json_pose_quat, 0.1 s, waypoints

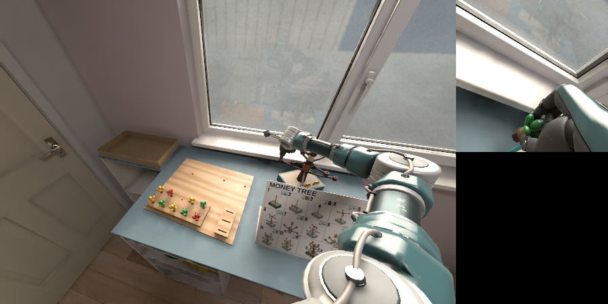R 511 -607 1073, 4 -2 -100, 51 -86 3, 4, tips 15 33 124, 16 59 125, 7 44 66, -10 42 59, -21 41 53. Base. Head -30 40. Camera 126 -50 1616, 66 -38 -64, -50 -87 0
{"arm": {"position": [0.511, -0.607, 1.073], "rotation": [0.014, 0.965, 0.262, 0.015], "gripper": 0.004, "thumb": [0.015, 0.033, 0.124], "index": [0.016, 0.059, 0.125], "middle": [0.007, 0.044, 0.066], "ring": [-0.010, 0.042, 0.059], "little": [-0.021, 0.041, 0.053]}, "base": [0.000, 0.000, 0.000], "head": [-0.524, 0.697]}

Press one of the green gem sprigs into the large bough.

{"arm": {"position": [0.511, -0.607, 1.066], "rotation": [0.013, 0.965, 0.262, 0.015], "gripper": 0.000, "thumb": [0.017, 0.050, 0.118], "index": [0.019, 0.043, 0.119], "middle": [0.007, 0.044, 0.067], "ring": [-0.010, 0.042, 0.058], "little": [-0.021, 0.041, 0.054]}, "base": [0.000, -0.001, 0.000], "head": [-0.516, 0.697]}
